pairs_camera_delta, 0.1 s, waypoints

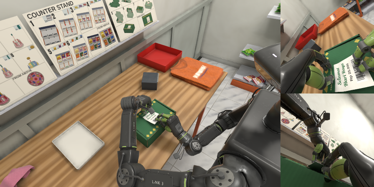R 98 138 871, -69 -23 69, -18 -87 -47, 0, tips 14 37 125, 24 48 125, 6 52 126, -10 43 56, -22 42 51. L 37 95 932, 13 62 78, -46 73 -50, 18, tips 16 -31 124, 23 -64 125, 6 -64 125, -10 -41 66, -21 -39 60. Base. Camera 816, -6 -72 -70

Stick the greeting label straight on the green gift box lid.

R: position x=+0 y=+0 z=+1 rotation rx=-0.2 ry=-0.1 rz=-0.1 grip=+23 thumb thumb_x=+1 thumb_y=-12 thumb_z=-1 index index_x=+1 index_y=+16 index_z=+1 middle middle_x=+0 middle_y=+12 middle_z=+0 ring ring_x=+0 ring_y=-1 ring_z=+4 little little_x=+0 little_y=-1 little_z=+3 | L: position x=+2 y=+11 z=+9 rotation rx=-0.1 ry=+0.3 rz=-0.2 grip=+4 thumb thumb_x=-3 thumb_y=+5 thumb_z=+1 index index_x=+0 index_y=+1 index_z=+0 middle middle_x=+0 middle_y=+0 middle_z=+0 ring ring_x=+0 ring_y=+0 ring_z=-1 little little_x=+0 little_y=+0 little_z=+0 | base forward=+0 left=+0 turn_left=+0.0
